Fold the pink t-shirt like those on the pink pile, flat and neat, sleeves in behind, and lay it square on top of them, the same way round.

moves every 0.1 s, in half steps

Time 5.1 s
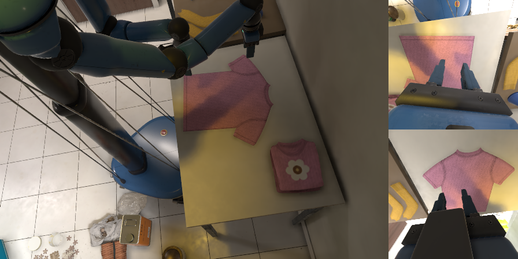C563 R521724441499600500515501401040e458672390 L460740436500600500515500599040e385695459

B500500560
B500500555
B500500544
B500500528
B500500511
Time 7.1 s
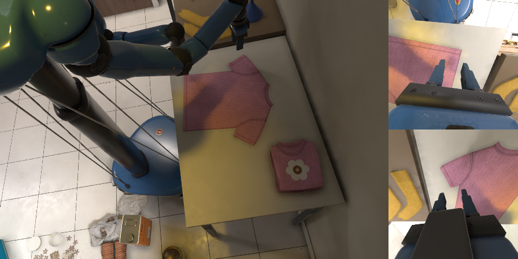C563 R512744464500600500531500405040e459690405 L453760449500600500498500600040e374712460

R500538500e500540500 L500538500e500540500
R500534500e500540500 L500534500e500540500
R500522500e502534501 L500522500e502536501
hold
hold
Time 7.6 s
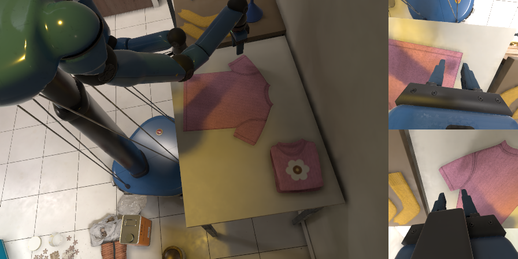C563 R513750464500600500531500405040e459699405 L453766449500600500498500600040e375721460

hold
hold
hold
R502504501
R503506503500502500500 L498502499
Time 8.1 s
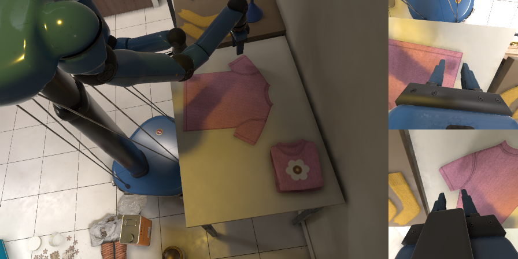C563 R513750464500600500531500405040e459698405 L453766449500600500498500600040e375721460

R504512506500506500500 L498504499
R505518510500506500500 L497506501
R508524513500508500500 L497510503
R510530514500510500500 L497512503500500500497
R510534514500512500500 L499512502
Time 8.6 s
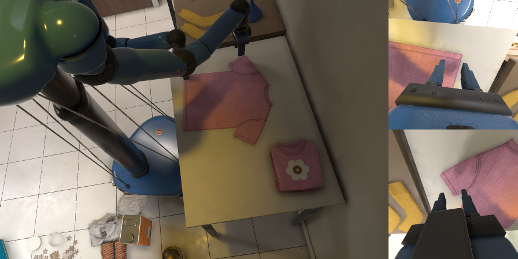C563 R515757467499600500523500403040e461695408 L452769450500600500498500600040e374721460

R511538512501512498497 L499514502
R511540512501512498500 L497516501500500500496
R507542511500514500500 L497518501500500500497
R507540511500514500500 L497518501
R506540508501512498500 L497518501
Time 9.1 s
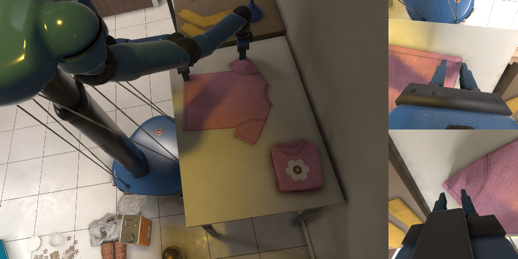C563 R518769470500600500511500401037e466688413 L452773450500600500498500600034e373721460

R504536506501510498500 L499516502
R503532503500510500500 L499516502
R502520501 L500514500
R499508497500504500500 L500510500
R497504497500502500500 L498506499500500500497
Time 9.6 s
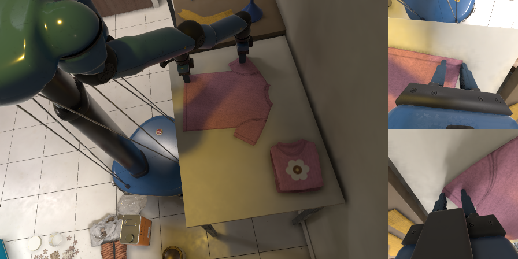C563 R518775471500600500504500400037e471676419 L452777450500600500498500600034e372721460

L498504499500500500496
R500502500 L498504499500500500508
hold
L499504502
hold
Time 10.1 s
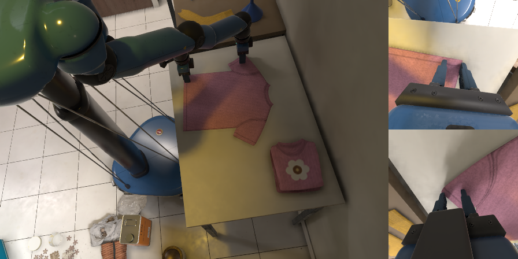C563 R518775471500600500504500400037e471676419 L452777450501600500498500600032e372721460

hold
hold
Re494518492
R500498500e486538485
Re485546482 Le502510501
R500500500e486546485 Le502516501
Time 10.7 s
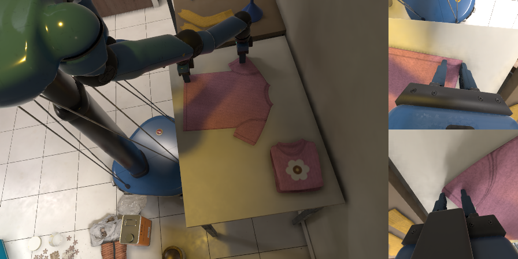C563 R518774471500600500504500400037e469683417 L452777450500600500498500600032e372722460

Re489542488 Le502520501
Re490536491 Le502518501
Re494526494
R500502500
hold
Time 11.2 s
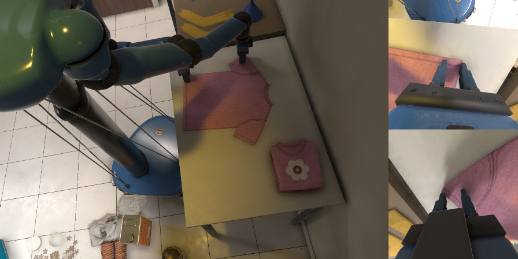C563 R518775470500600500504500400037e467691414 L452777450500600500498500600032e373726460

hold
hold
R500502500
R500506500500502500500
R502508501
R501510503500504500500
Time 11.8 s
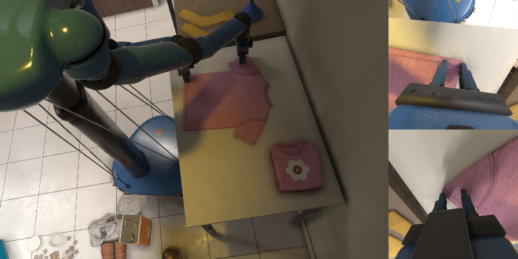C563 R518776471500600500503500400037e467690415 L452777450500600500498500600032e373726460

R500510500
R500506500502502501497e504502501
R500508500e502502501
hold
hold
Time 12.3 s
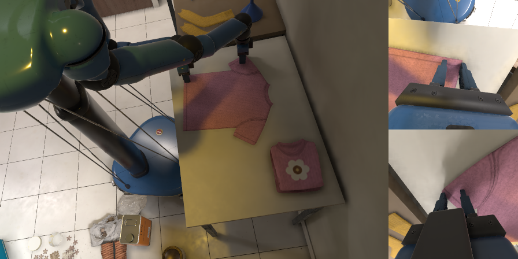C563 R518777471500600501501501400034e468688416 L452777450501600500498500600032e373726460

hold
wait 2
R499506496500500500496 L498504499499500502495
R500506494500500500490 L499504496499500502490
R499508491500500500490 L499504496
R499508491500500500490 L499504496502502501490
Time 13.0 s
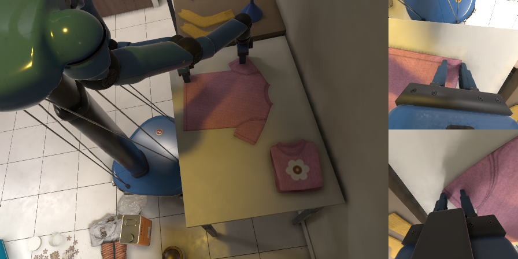C563 R518777471500600501501501400034e467690415 L452777450500600499498501600023e373726460

R499508489 L500504494502500501493
R499508491499500502490 L500504494500500500490
R499508491 L499504496
R498508493498500499495 L499504496500500500497
R499508491 L500504494
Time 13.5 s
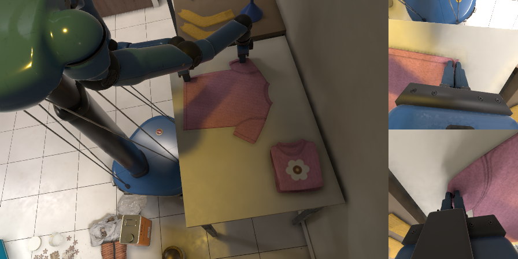C563 R518777469500600501501501400010e466693413 L452777448500600500498500600007e373726460

R499508489499500502497 L500504494500500500497
R497508489 L500504494
R497508491499500502503 L499504496499500502504
R499508491
L501504498500500500500
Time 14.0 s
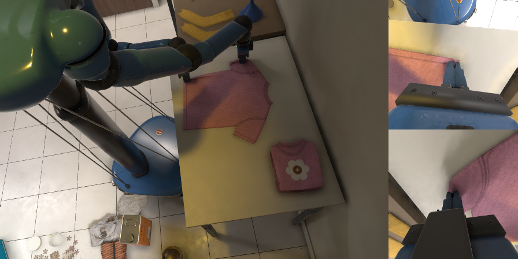C563 R518777468500600501501501400006e466694412 L452777447500600500498500600004e373726460

R499508496498500499500
R499508496498500499495 L501504498500500500495
hold
hold
hold
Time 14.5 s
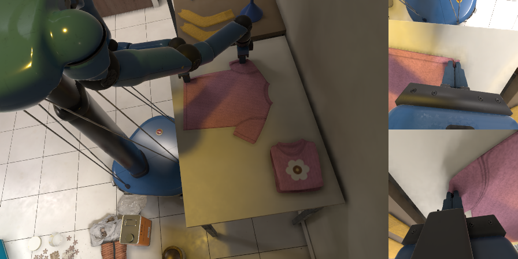C563 R518777468500600500501500400005e466694412 L452777447500600500498500600006e373726460

hold
hold
hold
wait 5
R499494496502500501500 L500498500502500501500
R499482496504500501500 L500492500
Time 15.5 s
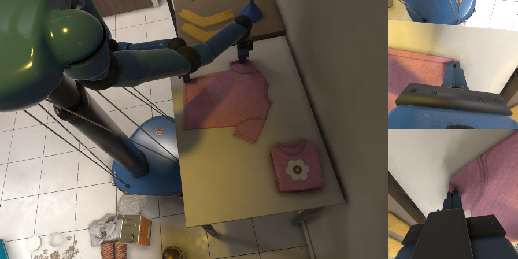C563 R518776467500600501501501400003e465696411 L452776447500600500498500600003e373726460

R499476496506500500500 L501490498504500499500
R498472493508500501500 L501488498
R497470489508500501500 L499488497504500499500
R500468487508500501500 L499490496505500497500
R501468484508500501500 L500490494507500498500
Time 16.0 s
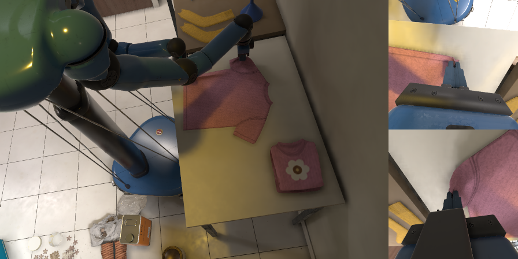C563 R518767464500600509501509400003e461703404 L452773446501600505498495600003e374726460

R501468477510500501500 L500488494506500500500
R501468471511500499500 L501488492506500500500
R498470466511500499500 L501490490507500498500
R498472461512500502500 L500490487507500498500
R499472458512500502500 L498490487507502498500
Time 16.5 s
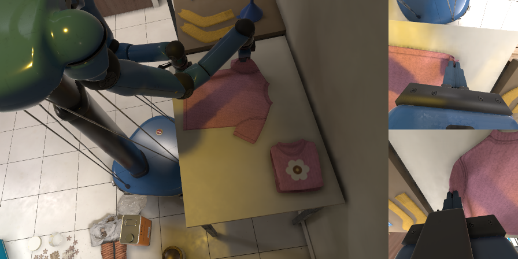C563 R518759456500598519501519402003e457711394 L452771444502599511498489599003e375726460

R501476452513500500500 L500492487507502498500
R502482448513500500500 L500492485507500498500
R501486446513500500500 L499494483508500501500
R499490443513500500500 L499496483508500501500
R500498441513500500500 L499498483507500498500
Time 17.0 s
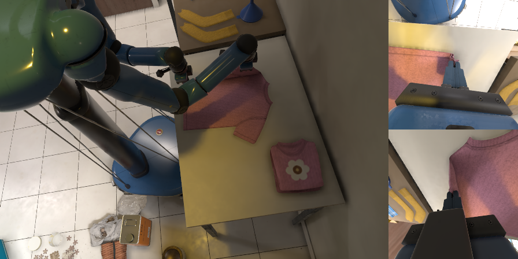C563 R518754442500595531501531405003e452717383 L452769440503598518499482598003e377726459

R501504444512500502500 L499498483507500498500
R501508446512500502500 L500500485507500498500
R500512448513500500500 L500504485507500498500
R499516451513500500500 L500504485509500499500
R500520454511500499500 L500504485508500501500
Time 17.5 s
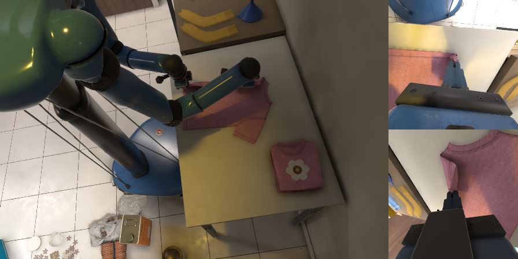C563 R518758425499590543501543410003e446721373 L452769435505596526498474597003e379726457

R500524460511500499500 L500506487506500500500
R500526466511500499500 L499506489506500500500
R501528471511500499500 L499508491506500500500
R500528475510500501500 L500508494506500500500
R500528481510500501500 L499508496506500500500
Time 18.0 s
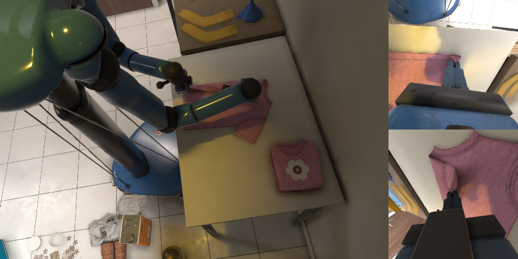C563 R519765417499585552501552415003e442723368 L452771432505595532498469595003e381726455

R500528487509500499500 L499506496
R499526489509500499500 L501506498504500499500
R498524493508500501500 L501506498506500500500
R499520496506502500500 L499506497
R501518498504500499500 L498504499504500501500
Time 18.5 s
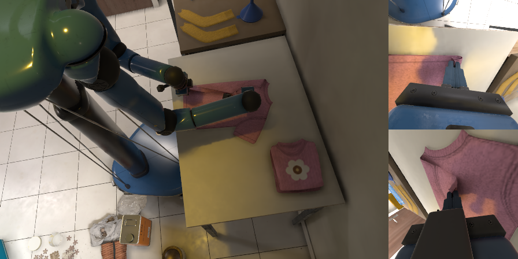C563 R519772415499581558501558419003e440723366 L452773432505593535498465594003e382726454

R500510500 L499502502
R500502500502500501500
L500500500
hold
hold
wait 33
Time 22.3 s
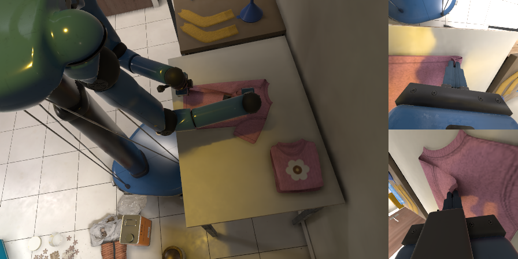C563 R519773415499581559501559419003e441723366 L452773432504593536498464593003e383726454

R501500498496500499511 L501500498498500499511
R501500496492500499500 L499500497494500500500
R500500494481500500500 L499500496489500501500
R499502491473500500500 L501502492485500500500
R498504487470500501500 L500502487484500499500
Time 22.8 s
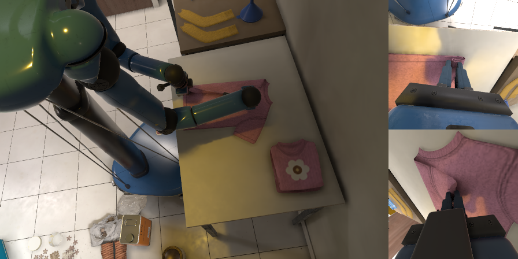C563 R519773413499587550501550413009e441723367 L452774431505595530498470595014e382726455

R500504481470500501500 L499502483481500500500
R501504477469500498500 L500502479481500500500
R500504475469500498500 L500502479484500499500
R500506475470500501500 L500502479484500499500
R500506475470500501500 L498502479481500500500
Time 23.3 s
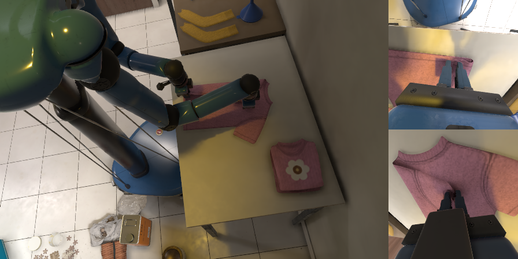C563 R519774407500597523501523403014e443722370 L452774426505599514498486599014e380726457

R499504477468500500500 L500502479481500500500
R500500479471500499504 L499500483484500499504
R500494481482500498500 L499494483490500499500
R500486481494500498510 L499486483497500497510
R499476483499500496500 L500476485499500496500
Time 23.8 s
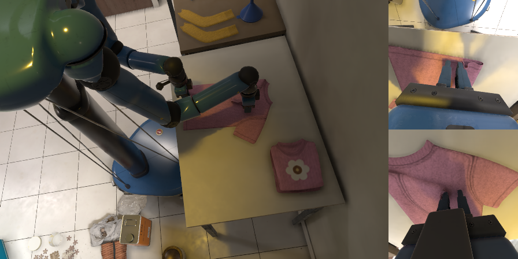C563 R519774401501600500501500400024e444722372 L452773420507600500498500600023e379726457

R500468487500500494506 L501468490500500494507
R501458492501500492500 L501458492501500492500
R500452494501500490500 L499452496501500492500
R499458497501500492500 L499456497501500492500
R501466498500500494500 L498466499501500492500
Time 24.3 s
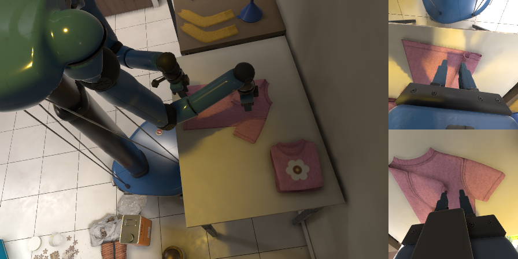C563 R519763399509600501501501400030e441723370 L452762418514599500498500600030e378726457

R500480500 L500482500
R500494500500500500503 L500494500500500500503
hold
hold
hold
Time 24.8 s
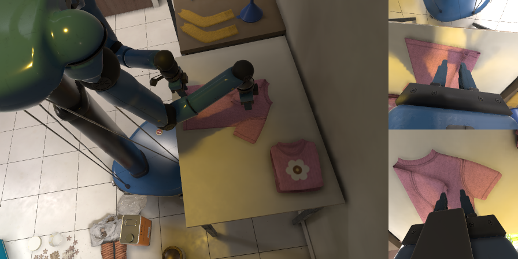C563 R519760399510600501501500400033e441723370 L452760418515599500498500600030e378726457

L500500500
hold
hold
L499502510499500502487
L496506524499500504476
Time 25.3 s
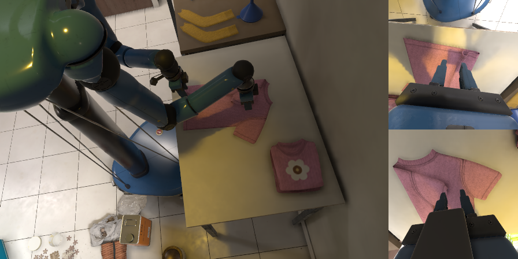C563 R519760398510600501501500400033e441723370 L452760419514599500498500600033e378726458

L493514542500500506500
L491524556501500509467
L491534556501500511500
L492540550500500513500
L496540532500500513500
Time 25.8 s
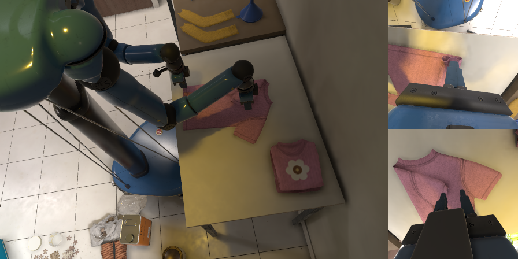C563 R519760399510599501501500400033e441723370 L450769433504600500498500600000e374726460

L498536512501500511500
L499526496500500506500
L499516483
L498508472
L499504470
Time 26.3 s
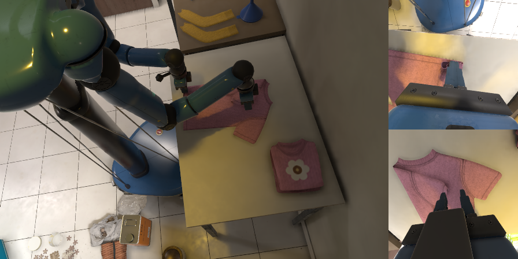C563 R519760399510600501501500400033e441723370 L449774430500600500498500600000e376726459

L499504470
L500504473
L502508482
L499512489
L499508497
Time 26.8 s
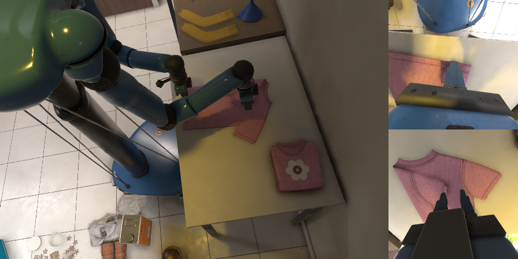C563 R519760399510600501501500400033e441723370 L450776424500600500498500600000e377726458

L500504500
hold
L500502500
L500492500
L500480500
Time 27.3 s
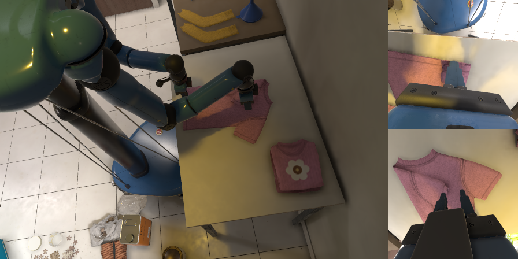C563 R519760399510599501501500400033e441723370 L450775424500600500498500600000e378726458

L503460503500500494500
L508444507500500485500
L514442515502500482500
L519448519501500484500
L513468513499500489500
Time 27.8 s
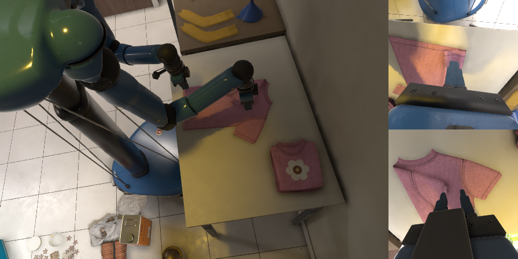C563 R519760399510599501501500400033e441723370 L453761427513599500498500600000e376726459

hold
hold
L500500500
hold
R494500498 L503500503
R487500496500498500500 L510500509500498500510
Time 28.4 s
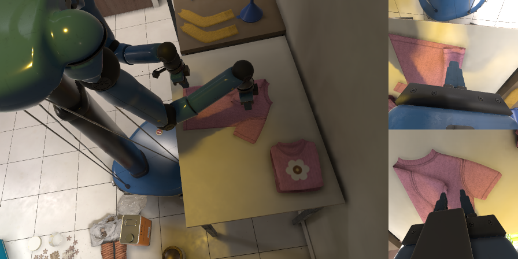C563 R519760398510599501501500400033e441723370 L453761428514599500498500600000e375726459

R477500493500496500500 L517498518499498502506
R468502488500496500500 L526498525499496502507
R456504486500494500500 L534498532501494503500
R446504485500492500500 L540498538501492503505
R440504485499490502500 L547498542499490502500
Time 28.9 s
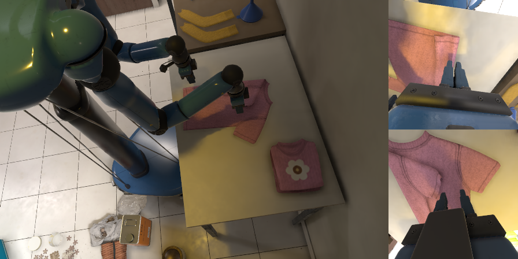C563 R508761395510599501507501400033e431725366 L461760436512599500493500600008e381726458

R435506486499490502500 L553498544499490502503
R430506490499488502500 L561498540499488502500
R426506495499488502500 L564498537499488504505
R424506501500486500500 L567500532501486504500
R424506509500486500500 L569500526501486504504
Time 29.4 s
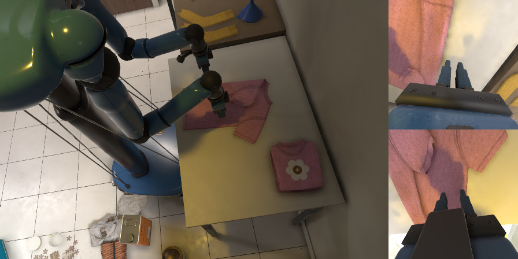C563 R489762393509600502518500402033e413726359 L478760447508600501482501598016e397723457

R424506515499486502500 L570498516499486502500
R426508522499486502500 L571500508499486502504
R431508530499486502500 L570502499499486504500
R435506538501486503500 L568500492499486504504
R442506544501488503500 L564500485499486502500
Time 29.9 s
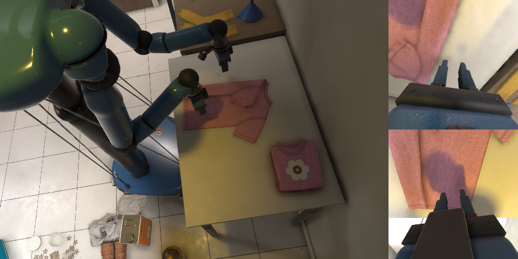C563 R468764400508600502532500405033e403724349 L498761449504600500469501595028e417715456

R447506548499488502500 L560502475499488502503
R452504550499488502500 L555502472499488504500
R459504550501488503500 L552500468499490502503
R465504550501490503500 L546500468499492502500
R470502547501492503500 L539502469499492502500
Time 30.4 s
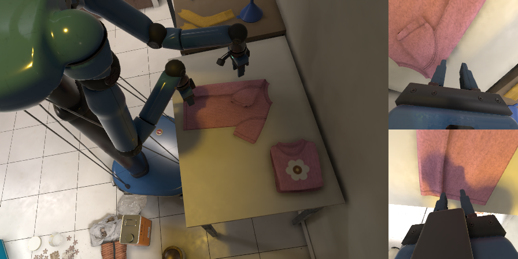C563 R456766413507600503542500409033e408724347 L513762441501600500459500591034e433704452

R476502541501494503500 L530502472500492500500
R481502532500496500500 L522500478500494500500
R489500522500496500500 L516500484
R494500513 L510500489498498499503
R496500507
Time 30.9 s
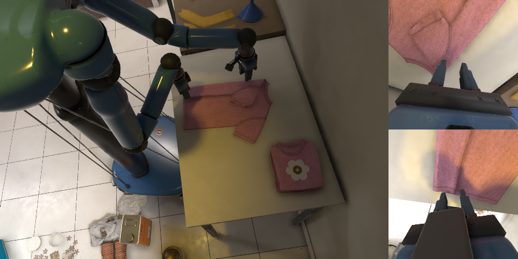C563 R451766421506600503546500411033e412725350 L519762435500600500454500589034e441696449

L501500498500500500500
L500500500
hold
hold
L500498500
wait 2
B500500499
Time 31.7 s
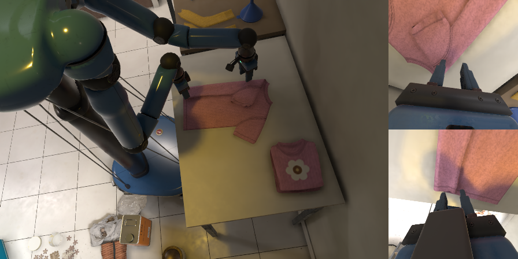C563 R451766421506600503546500411033e412725350 L519762435500600500454500589037e441696448

B500500492
B500500478
B500500463
B500500450
B500500441
